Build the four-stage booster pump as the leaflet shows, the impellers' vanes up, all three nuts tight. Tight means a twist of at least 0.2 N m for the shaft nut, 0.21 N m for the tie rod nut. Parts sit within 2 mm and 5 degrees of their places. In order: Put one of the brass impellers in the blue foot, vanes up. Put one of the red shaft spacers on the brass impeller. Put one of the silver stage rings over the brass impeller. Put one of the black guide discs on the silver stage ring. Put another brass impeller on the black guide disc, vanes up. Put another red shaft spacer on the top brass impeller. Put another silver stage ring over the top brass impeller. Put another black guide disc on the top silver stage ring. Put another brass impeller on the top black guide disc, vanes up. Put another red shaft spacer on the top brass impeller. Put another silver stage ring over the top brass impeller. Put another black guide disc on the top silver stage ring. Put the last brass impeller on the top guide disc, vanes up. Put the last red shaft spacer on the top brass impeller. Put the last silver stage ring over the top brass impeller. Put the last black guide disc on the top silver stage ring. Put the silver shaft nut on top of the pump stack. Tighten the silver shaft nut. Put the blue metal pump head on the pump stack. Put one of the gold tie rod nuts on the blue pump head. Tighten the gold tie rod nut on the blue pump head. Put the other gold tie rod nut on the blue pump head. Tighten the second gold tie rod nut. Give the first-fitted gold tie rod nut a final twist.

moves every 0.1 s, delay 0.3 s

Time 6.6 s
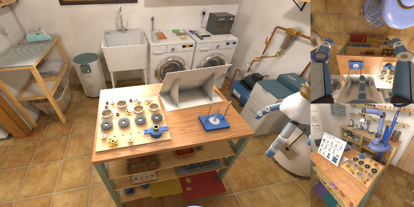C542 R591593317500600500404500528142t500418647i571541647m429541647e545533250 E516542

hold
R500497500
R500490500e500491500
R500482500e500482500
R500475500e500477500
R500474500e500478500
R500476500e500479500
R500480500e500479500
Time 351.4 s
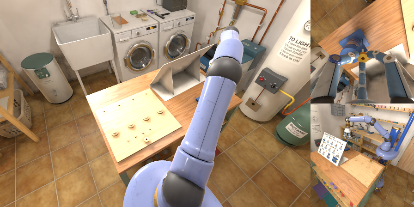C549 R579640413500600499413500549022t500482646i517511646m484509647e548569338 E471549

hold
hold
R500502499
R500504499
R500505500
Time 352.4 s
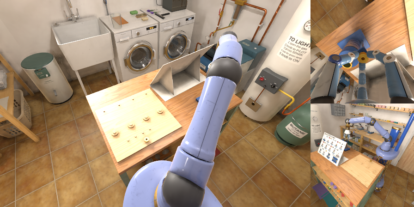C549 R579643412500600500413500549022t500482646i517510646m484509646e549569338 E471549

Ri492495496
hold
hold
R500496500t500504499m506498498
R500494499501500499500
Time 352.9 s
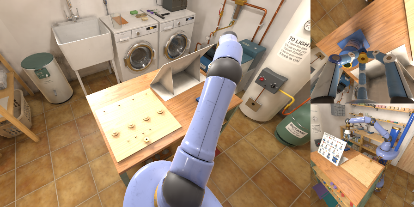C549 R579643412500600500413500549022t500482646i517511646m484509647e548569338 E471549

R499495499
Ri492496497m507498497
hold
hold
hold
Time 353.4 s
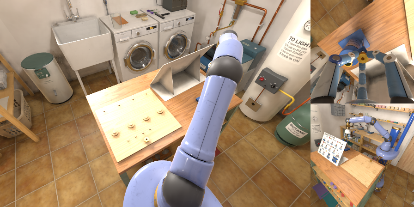C549 R579641412501600501413500549022t500482647i517510646m483510647e548567337 E471549

hold
R500501500
R500503500
R500505500
R500506500
R500506500
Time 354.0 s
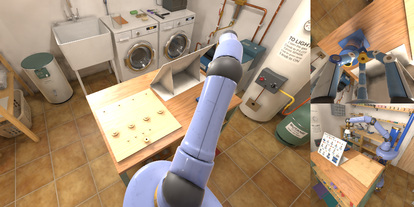C549 R579642412501600500413500549022t500482647i517511646m484510647e548567337 E471549

R500506500
R500500500
Rt501505497i491494496m509497497
R500497499
hold
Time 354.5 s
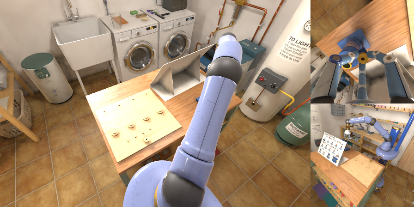C549 R579644412501600500413500549022t500482647i517511646m483510647e548568338 E471549

hold
hold
R500499499
R500496499t500506498i490493495m511496495
R500494499
R501494500500500501500t500505498i492495496m509497496
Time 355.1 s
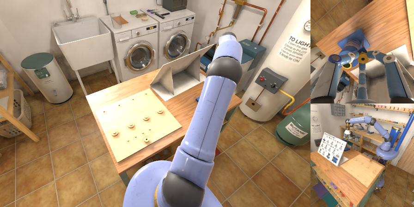C549 R579644412501600500413500549022t500483646i517511646m483510647e548568338 E471549

R501496501t500504499i493496497m506498498
hold
Ri492496496
R500499500
R500499500
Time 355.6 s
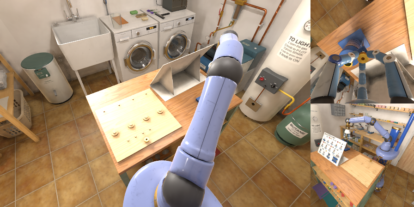C549 R579641412500600500413500549022t500482647i518510646m484510647e548568338 E471549

hold
hold
R500501500
R500503500
R500505500
R500505500
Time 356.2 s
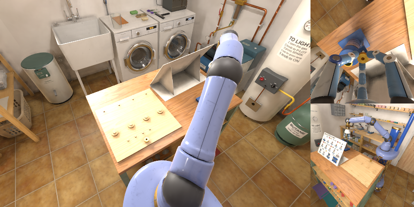C549 R579641412500600500413500549022t500482647i517511646m483510647e548568338 E471549

R500506500
R500506500
R500506499
R500506499t500505498i493495497m508497497
R500499500m509497496
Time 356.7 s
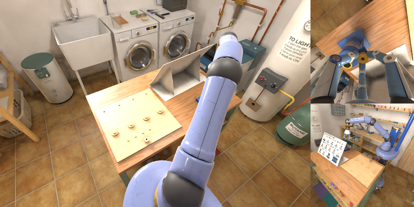C549 R579644413500600500413500549022t500482647i517511645m483510647e549569338 E471549

R501497500i493494497m510496496
hold
Rt500505497m509496496
hold
hold
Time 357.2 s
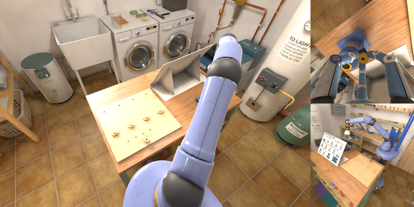C549 R579645413500600500413500549022t500483647i517511646m484510647e549569338 E471549

R500495499i491494496
R500491498t501506498i490494495m511495495
R501490498499500500500
R501492498t500503499i493496497m507497497
hold
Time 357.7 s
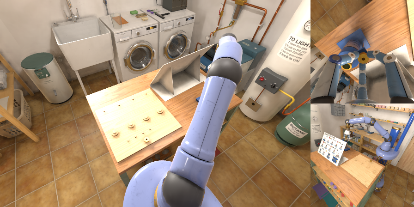C549 R579644412500600500413500549022t500483646i518511646m484510647e548568338 E471549

hold
hold
hold
R500501500
R500503500
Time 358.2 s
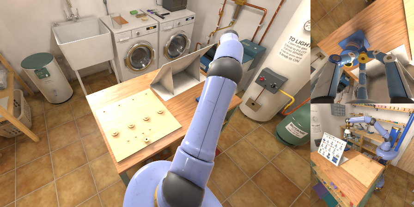C549 R580641412500600499413500549022t500482646i518511646m484510647e548568338 E471549

R500505500
R500505500
R500505500
R500506500
R500500500t501505498i491496497m507497497
Rt501506497i491496496
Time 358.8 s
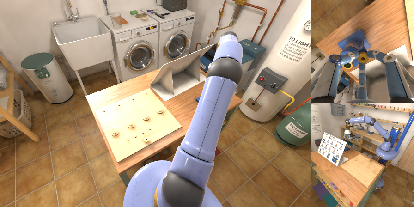C549 R580643412500600500413500549022t500482646i518510646m484509647e549569338 E471549

R500497500t501506497i492495496
hold
hold
hold
R499497500t501504499i494495497m504498498
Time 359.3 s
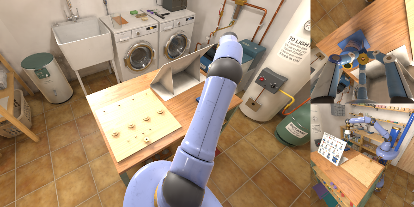C549 R580643412500600499413500549021t500483646i517511646m485509646e549569338 E471549

R499494500
R498494501
R498496501501500499500
R498498500
hold
hold
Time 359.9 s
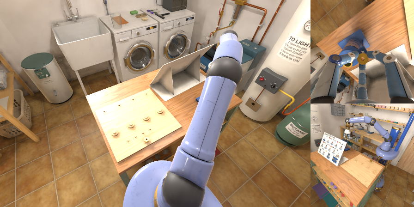C549 R579642412500600500413500549021t500482647i517511646m485509646e548568338 E471549

hold
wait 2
R500502500
R500504500
R500506500t501505498i494494497m504499499
R500506500
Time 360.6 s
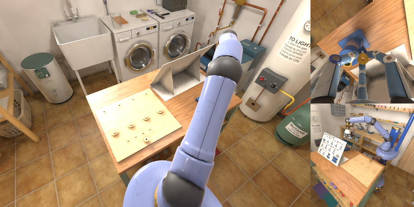C549 R579642412501600500413500549021t500482647i517511646m485509646e548567337 E471549

R500506500
R500505500
R500506500
R500506500
R500506500
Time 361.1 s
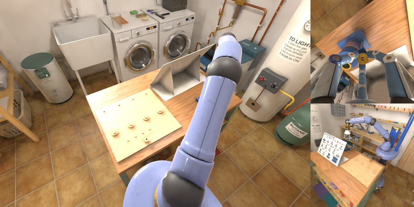C549 R579645412501600500413500549021t500482647i517510646m485509646e548568338 E471549

R500506500
hold
Ri495499498m503497498
Ri498501500m503497498
Ri500502501m502498499
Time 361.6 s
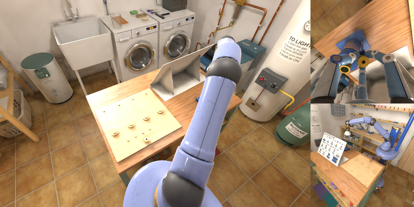C549 R579648412501600500413500549014t500486645i514506644m487509646e548569338 E471549

R500500500
hold
R500500500
hold
hold
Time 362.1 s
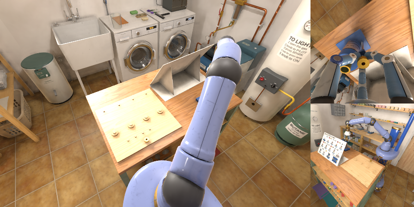C549 R579648412501600500413500549012t500487645i513508644m488507645e548569338 E471549

R500500501t500499501
Rt500498501i501500501m499500500
R499500502t500497502i502501502m497501502
Rt500497501m497502502
hold
Rm499501500
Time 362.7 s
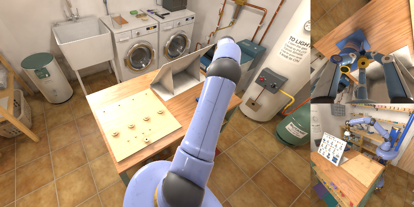C549 R579648413501600500413500549015t500485646i514508646m487507645e548569339 E471549

hold
hold
Rt500495500i504502500m496502500
Rt500494500i505503500m495503500
R499499501
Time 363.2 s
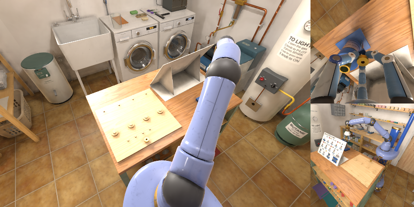C549 R579648413501600500413500549019t500483646i515509647m485509647e548569339 E471549

hold
hold
hold
hold
hold
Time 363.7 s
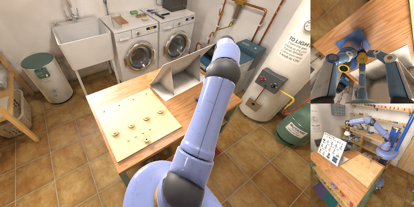C549 R579648413501600500413500549030t500478646i520512647m480512647e548570339 E471549

Rt500501500i499500500
hold
R500498500
R500494500
R500490499
R500488499
R500489499500493500500
R500494500500476500500
R500498500500468500500
R500500500500478500500
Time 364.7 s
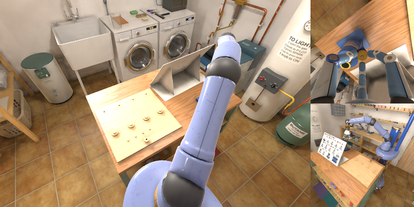C549 R579643413501600501411500546029t500478646i519511647m480512647e548568338 E471549

hold
hold
hold
R500500499500477500500t500504500i496498500m504498500
R500500499500454500500t500505500i496497500m505497500
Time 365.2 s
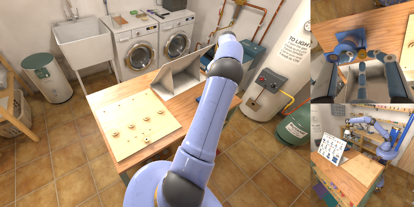C549 R579643413500600500401500517029t500478646i519511647m480512647e549569338 E471549

R501500500500444500500t500505500i496497500
R500500500500447500500t500502500
R500500500500466499500t500503499i495497498m505497498
R500500500500487500500t500502500i498499500m502499500
Rt500502499i497499499m503498499
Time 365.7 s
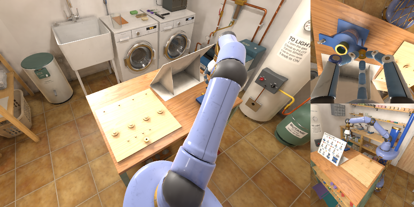C549 R579643413500600500414500449019t500483646i515509647m485509647e552569337 E471549

Rt500505498i494497497m506496497
Rt500501500i499499500m501499500
R500505500t500503499i497498498m503498498
R500511500500504500500t500497502i503502502m497502502
R500509500500523500500i503502502
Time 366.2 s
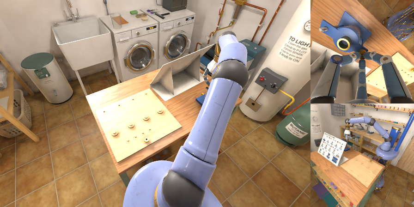C549 R579643413500600500421500439007t500488645i510506644m490505645e553570337 E471549

R500507500500544500500i505503503m495503503
R500508500499555500500t500496502i506503504m494503504
R500508500499558501500i506504504m493504504
R499508500499559501500t500495502i507505504
R500508500499558501500i508505505m492505505
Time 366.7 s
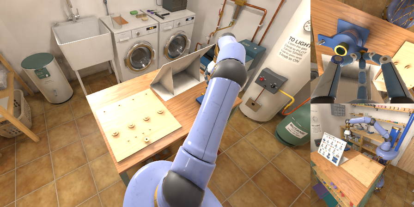C549 R579644414501600501401501486006t500488645i509505644m491505644e551569338 E471549

R499508500499558501500t500494503i509506505m491505505
R499508500499558501500i510506506m490505506
R499508501499558501500i510507506m489505506
R499508501499559501500t500501500i511508506m488505506
R500509501499559501500t500503499i511508506
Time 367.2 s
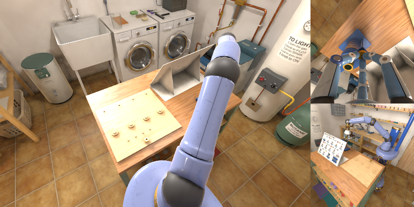C549 R579644413500600501438499579011t500482648i510505644m491507645e546568340 E471549

R500509501499558501500i512509506m487504506
R500509501499558501500t500502499m486504506
R499510501499558501500t500501499i513509506m485504506
R500510501499558501500i513509505
R500510501499558501500i513509506m484504506
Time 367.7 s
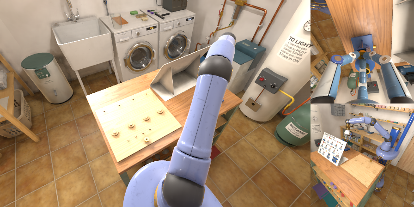C549 R579644413500600501537499593011t500484647i511506646m491507646e542569342 E471549

R500510501499559501500i513509506m483504506
R500510500499559501500i504503502
R499510500499558501500i494496496m482505506
R499510500499558501500i491494496
R498509500499558501500i494495497m481505507
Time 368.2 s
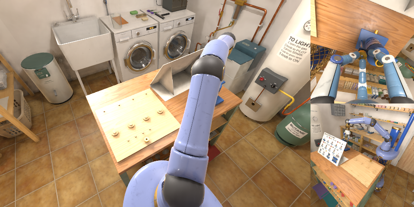C549 R579644414501600501599499514020t500485647i522514651m490507645e538570344 E471549

R498509500500558501500m480505507
R498509500500558501500m479505508
R498509500500558501500
R498509500500559501500i499500499m478505508
R498509501500555501500m477505508
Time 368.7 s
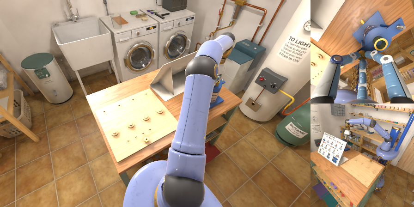C549 R579644413501600501563500422013t500485646i514508647m490507644e534572346 E471549

R497503501499535501500m476506509
R497498501499510500500
R498499501500480500500m478507507
R500498500501456500500i499499500m509499497
R500499500501445500500m516497495
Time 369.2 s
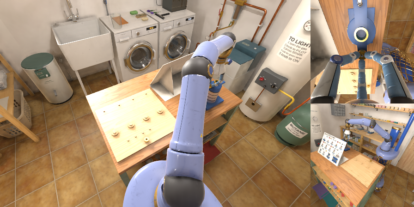C549 R579644413500600500497500400025t500485647i514508647m473510652e532573347 E471549

R500499500500443500500m517496494
R500499500500443500500
R500500500501443500500
R500500500501442500500
R500500500500442499500
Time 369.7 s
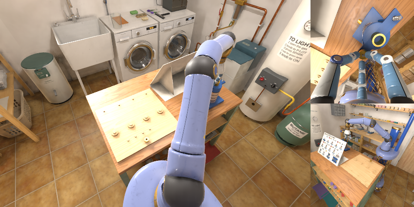C549 R579643413500600500578500437016t500485647i513508647m485509647e535571345 E471549

R500499500500443499500
R500499500500443500500
R501500500500443500500
R501501500500443500500
R500500500500443500500
